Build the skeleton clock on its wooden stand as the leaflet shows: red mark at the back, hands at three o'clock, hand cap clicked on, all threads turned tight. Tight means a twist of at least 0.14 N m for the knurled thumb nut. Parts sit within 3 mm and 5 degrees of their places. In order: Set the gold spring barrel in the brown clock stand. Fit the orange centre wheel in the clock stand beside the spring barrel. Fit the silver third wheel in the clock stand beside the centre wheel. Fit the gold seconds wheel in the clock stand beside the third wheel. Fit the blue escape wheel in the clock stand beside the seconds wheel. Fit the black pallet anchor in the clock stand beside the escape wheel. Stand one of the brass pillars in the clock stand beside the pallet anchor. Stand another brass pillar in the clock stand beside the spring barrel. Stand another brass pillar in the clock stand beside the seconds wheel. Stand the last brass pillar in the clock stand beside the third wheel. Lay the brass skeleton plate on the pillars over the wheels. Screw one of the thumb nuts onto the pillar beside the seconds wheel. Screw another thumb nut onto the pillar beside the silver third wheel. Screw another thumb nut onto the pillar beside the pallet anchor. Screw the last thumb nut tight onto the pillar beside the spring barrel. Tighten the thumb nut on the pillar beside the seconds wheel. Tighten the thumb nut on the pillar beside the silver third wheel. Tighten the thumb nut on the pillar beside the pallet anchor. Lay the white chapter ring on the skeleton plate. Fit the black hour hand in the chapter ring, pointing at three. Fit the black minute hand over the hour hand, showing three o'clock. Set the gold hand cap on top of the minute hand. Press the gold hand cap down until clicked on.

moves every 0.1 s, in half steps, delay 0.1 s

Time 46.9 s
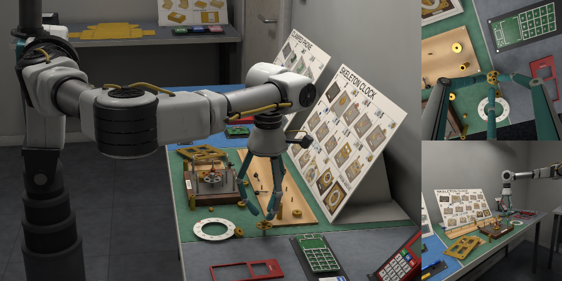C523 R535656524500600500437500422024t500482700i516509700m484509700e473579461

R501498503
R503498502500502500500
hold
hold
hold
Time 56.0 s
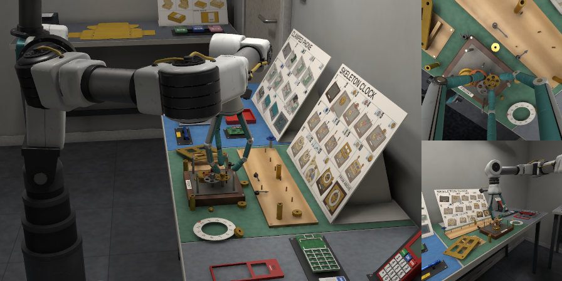C523 R515649575499600500529500404038t500475700i522512699m478513699e499572489

R563484632499538497500
R567496641499540497500
R569502645501542498500
R571504646501542498500
R571504646501542498500
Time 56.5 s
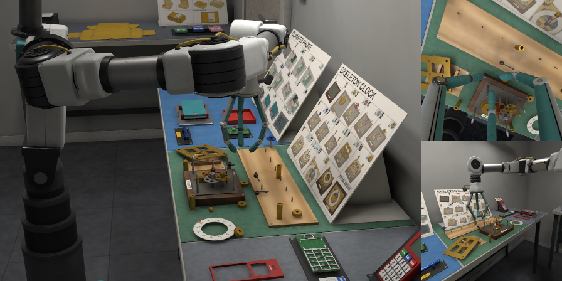C523 R529648601499600499503499400038t500475700i522512699m478513699e510570515

R571504646501542498500
R569504645502542497500
R567506644501542496500
R565508640501540496500
R559516624501536496500
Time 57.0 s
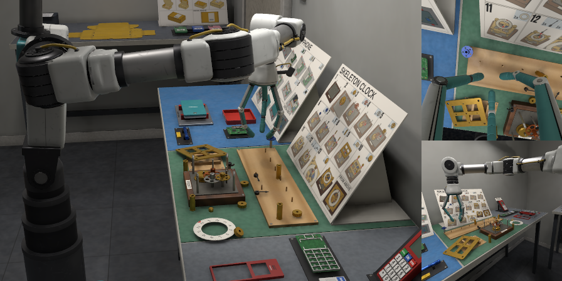C523 R543649629499600499475499403038t500475700i522512699m478513699e514572545

R547528599502528497500
R531530564502520497500
R515522534
hold
R501502506
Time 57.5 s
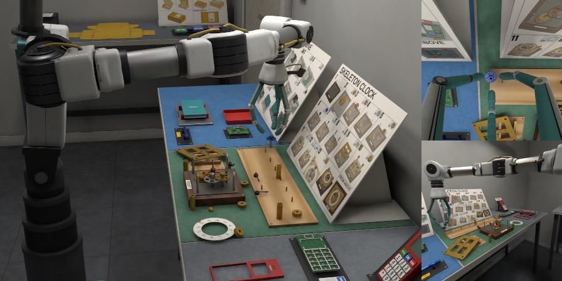C523 R549654642500600500462500407038t500475700i522512699m478513699e512576560

hold
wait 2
R497510501
R497524501497498501500
R497534501
R496534502
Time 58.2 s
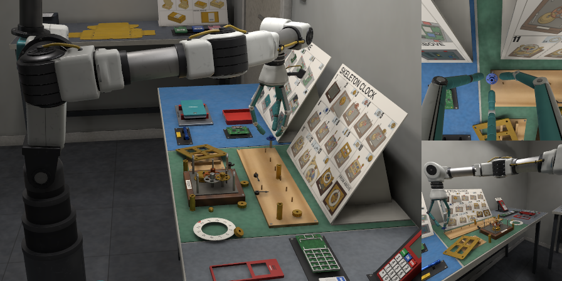C523 R549656642500600500463500407038t500475700i522512699m478513699e512578561

R496524502
hold
R497504501501500498500
hold
hold
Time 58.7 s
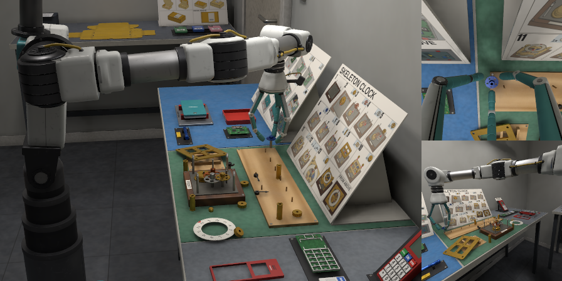C523 R549660642500600499463499407038t500475700i522512699m478513699e512580561

hold
Rt500503500i498499500m502499500
Rt500505500i496498500m504498500
Rt500505500
Rt500505500i496498500m504498500
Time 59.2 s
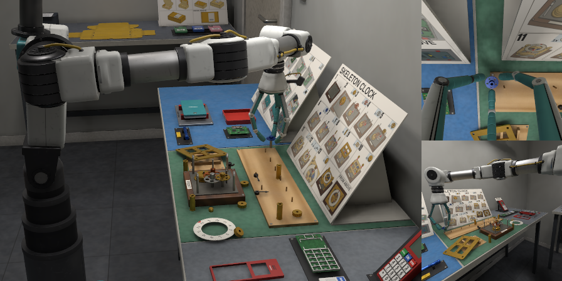C523 R549660642500600500463500407030t500479700i519511699m481511699e512580561

Rt500504500i496498500m504498500
Rt500503500m503498500
Rt500504499i495497499m504497499
Rt500505498i494496498m506496498
Rt500507498i493496498m507496498
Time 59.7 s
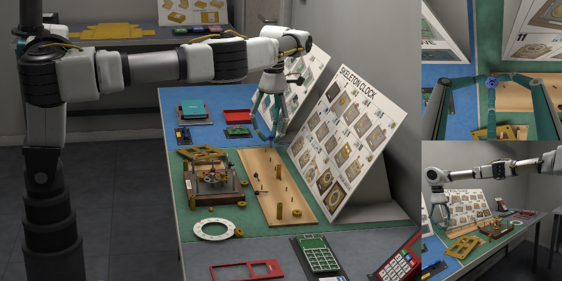C523 R549660642500600500463500407023t500483699i516509699m484509699e512580561

hold
Rt500505499m507496498
Rt500503499i494497498
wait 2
R497482501
R494468494
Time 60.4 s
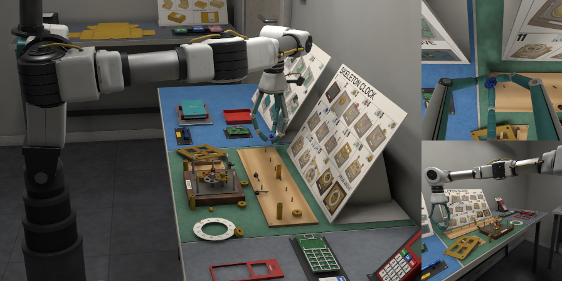C523 R549660642500600500463500407018t500486698i514508699m486508699e512579561

R482460469e507472461
R465460438
R449466401
R436468377
R428470363
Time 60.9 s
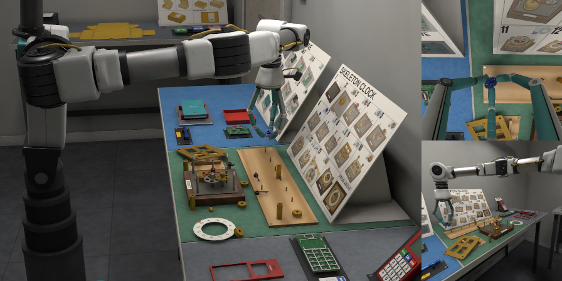C523 R545654632501600500463500407018t500486698i514508699m486508699e514573545

R424472358
R421472356
R422472354
R422472354499502502500e458486347
R424472355e450486356
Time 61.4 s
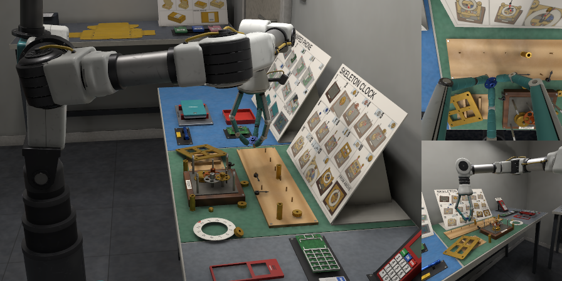C523 R531649604501600500463501407018t500486698i514508699m486508699e510569514

R427476364e444492364
R433480378e443498377
R444486400e449504401
R456492425e458506423
R472494455e472502452
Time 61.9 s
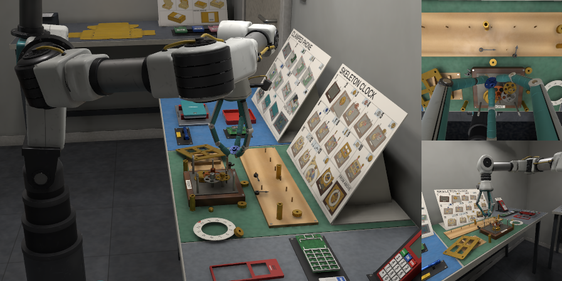C523 R518645579501600500462501407018t500486698i514508699m486508699e500568491

R484496477e485504476
R493498493e493504488
hold
hold
hold
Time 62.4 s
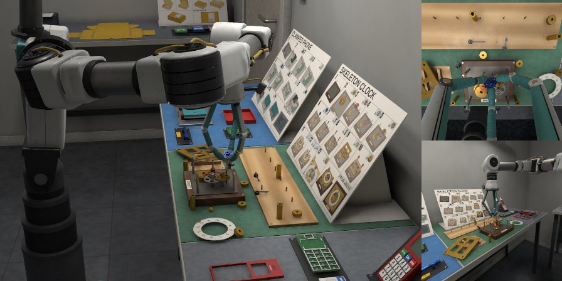C523 R516645575501600500462500407018t500486698i514508699m486508699e498568488

R496500502497500501500
R496502502496500499500m506498498
R497504501
R497506501
R497506501
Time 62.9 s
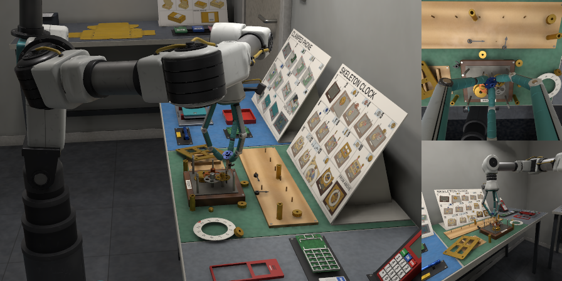C523 R516646575501600498462499407018t500486698i514508699m486508699e499568489

hold
R499504502
hold
R499506502
R497508501
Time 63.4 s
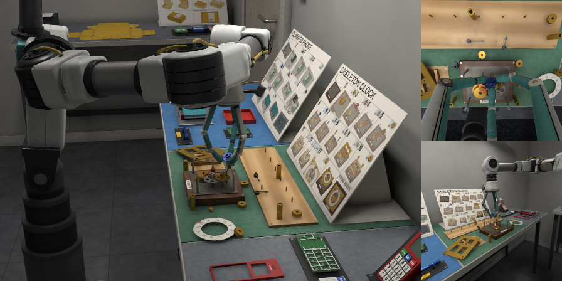C523 R516647575501600498462498407018t500486698i514508699m486508699e499569490

R496510502
R496512502
R499512502
R499512502
R499512502
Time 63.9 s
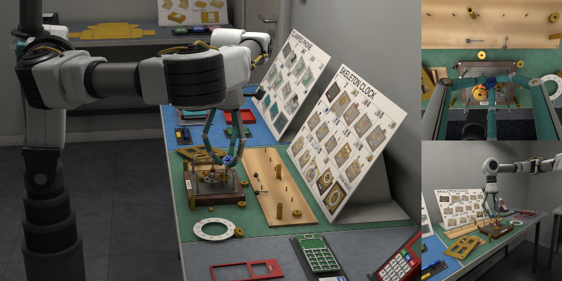C523 R516649575501600498462498407018t500486698i514508699m486508699e499570490

R497512501
R496512502
R497512501
R497512501
R499512502
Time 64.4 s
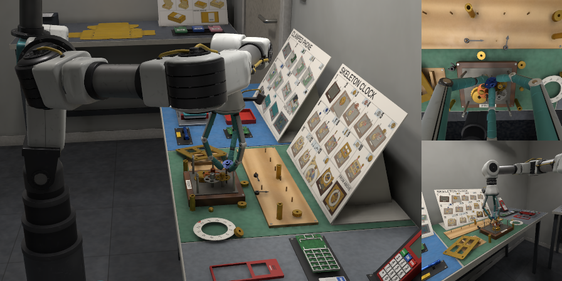C523 R516652575501600498462498407018t500486698i514508699m486508699e499571490

R498512503
R498510503
R496508502
R497506501
hold
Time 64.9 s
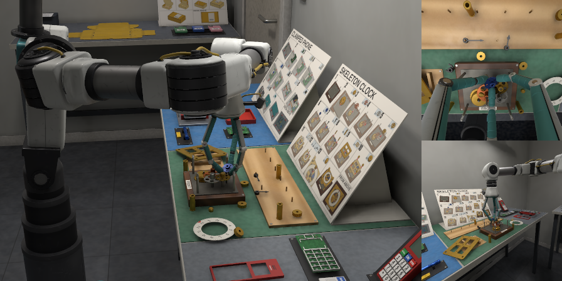C523 R516655575501600498462498407018t500486698i514508699m486508699e499572490

hold
Ri494498498m505496499
Rt500495502i504502502m496501502
Rm494502503
Ri505502502m493503503
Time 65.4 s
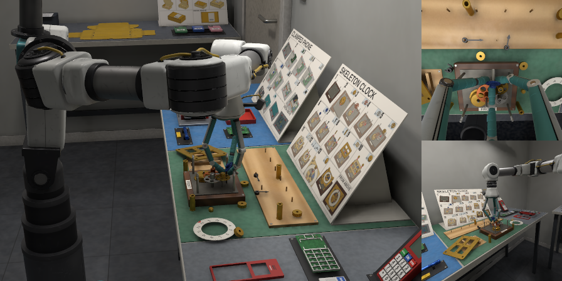C523 R516655575501600498462498407013t500486699i511507698m490506698e499572490

hold
Rm494503502
R497498501m494503502
Rm494503502
Rm494503502
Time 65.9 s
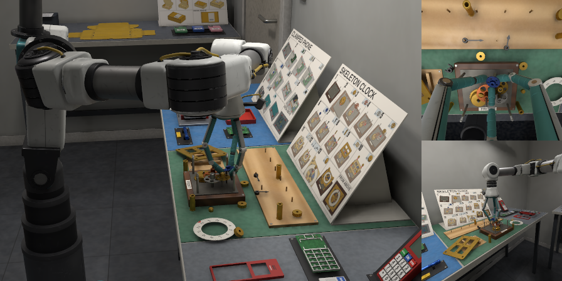C523 R516655575501600498462498407019t500483700i514508699m486508699e499572490

hold
hold
hold
Rm497501501
Rm498501501
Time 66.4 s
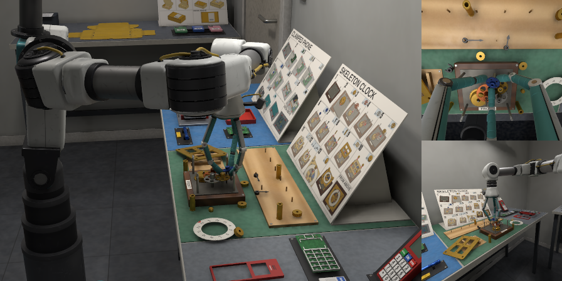C523 R516655575501600498462498407021t500483700i514508699m484509700e499572490

Rt500504500i497498500m503499500
R499498502503500499500t500503499i496498499m504498499
R499498502504500501500t500505498i494497498m507497498
R499496502t500504499i494497498m507496498
hold
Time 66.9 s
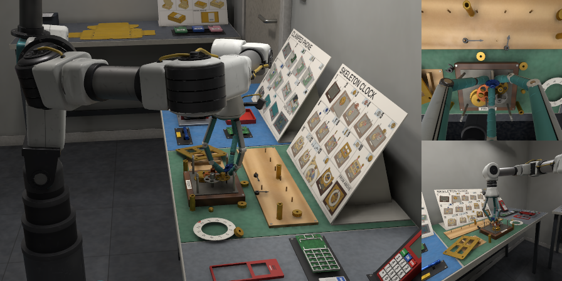C523 R516655575500600500462500407010t500489698i509505698m490506698e499573489

R496492502t500502500
R496492502t500502500i498499500m502499500
R497488501i498499500
R499484502
R499480502t500501500i499499500
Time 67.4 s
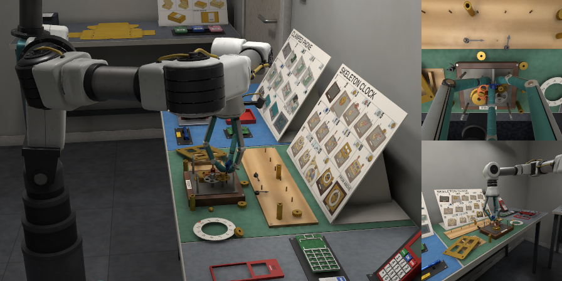C523 R516653575500600500462500407004t500491699i506504698m492505698e499572488

R499478502i500500501
R496478502
R496478502i501501500m500500501
R497480501t500499500
R499482502t500497500i502501500m499500500
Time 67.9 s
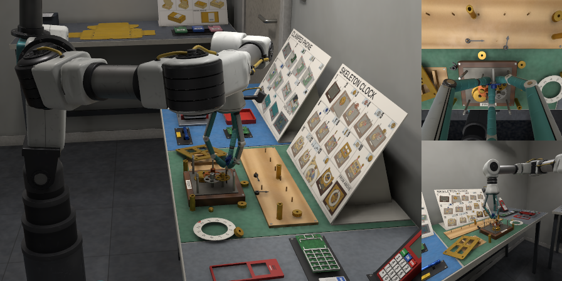C523 R516650575500600500462500407005t500492699i507504699m492505699e498571488

Rt500497501
hold
Rm499501500
hold
hold
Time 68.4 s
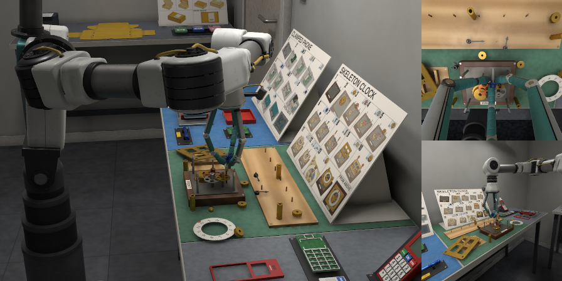C523 R516648575500600500462500407009t500489700i509505699m490506699e498570488

R502492511500504500500i501501500
R508490520500510500500
R520490535500522500500
R529494546500534500500
R534500554500542500500
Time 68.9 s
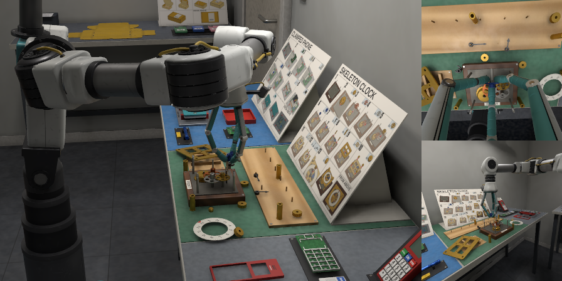C523 R518647579500600500454500411010t500489700i510506699m490506699e501570492

R538504559500546500500
R538508559500548500500
R539508560499548497500e526494558
R538510559499548497500
R539510560499548497500
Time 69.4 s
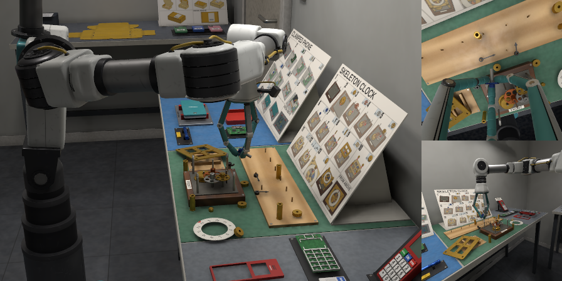C523 R526649590500600500429500430010t500489700i510506699m490506699e506569504

R538510559501550498500
R538512559500550500500
R538514559500550500500
R536520558500548500500
R535528555501548498500
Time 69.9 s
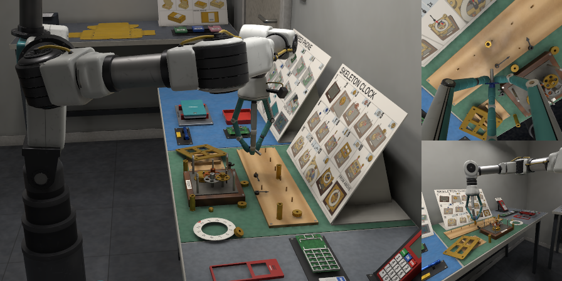C523 R534652601499600499410499457010t500489700i510506699m490506699e510570516

R531536550501548498500
R525544541501544498500
R518550531501538498500
R511546519501526498500
R507540512501516498500
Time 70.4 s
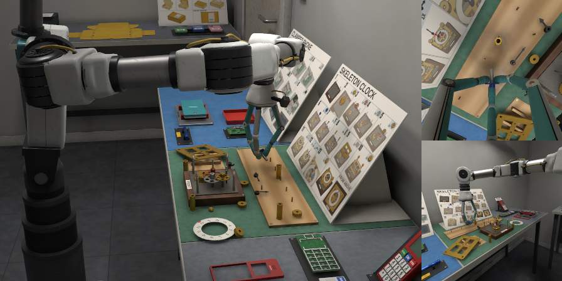C523 R539660609500600500401500483010t500489700i510506699m490506699e513574524

R501526506
hold
hold
hold
hold
R498500503
